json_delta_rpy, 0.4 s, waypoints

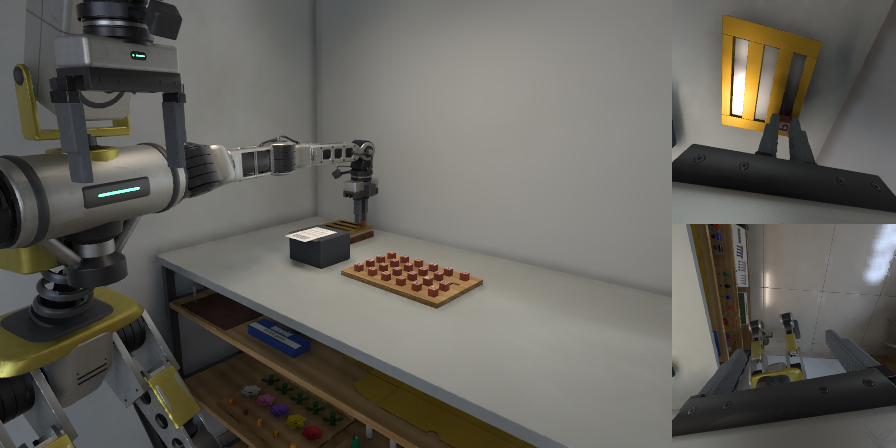R 313 -135 336, 0 0 -100, 0 -100 0, 110. L 178 787 57, 0 1 -100, 28 96 1, 15. Base. Camera 724 -478 396, -43 87 -25, 89 45 0

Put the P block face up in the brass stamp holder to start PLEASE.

{"right": {"position": {"x": 0.1, "y": -0.3, "z": 0.0}}, "left": {"position": {"x": 2.8, "y": -0.4, "z": -6.4}, "rotation": {"roll": -0.6, "pitch": -0.1, "yaw": -0.1}, "grip": 0.00}, "base": {"forward": -0.1, "left": 0.0, "turn_left": 0.0}}
